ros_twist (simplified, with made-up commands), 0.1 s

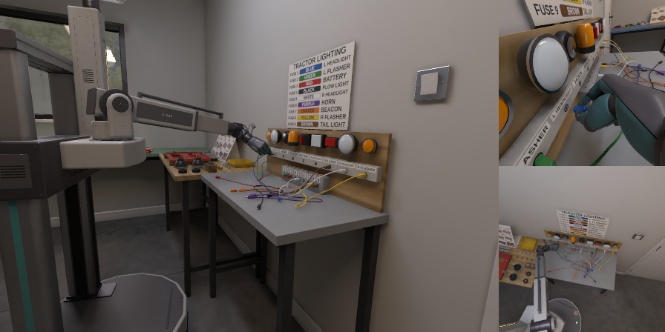R 773 289 911, 72 15 -68, 21 -98 1, 0, tips 13 42 120, 16 62 122, 7 32 71, -8 29 64, -17 31 56. Base. Camera 341 -1054 1074, 22 96 -17, 97 -23 2

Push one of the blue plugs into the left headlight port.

twist: {linear: {x: 0.032, y: 0.002, z: 0.001}, angular: {x: 0.00, y: 0.00, z: 0.00}}
gripper: {position: 0.000}
thumb: {thumb_x: 0.000, thumb_y: 0.000, thumb_z: 0.000}
index: {index_x: 0.000, index_y: 0.000, index_z: 0.000}
middle: {middle_x: 0.000, middle_y: 0.000, middle_z: 0.000}
ring: {ring_x: 0.000, ring_y: 0.000, ring_z: 0.000}
little: {little_x: 0.000, little_y: 0.000, little_z: 0.000}
cmd_vel: {linear: {x: 0.000, y: 0.000}, angular: {z: 0.00}}
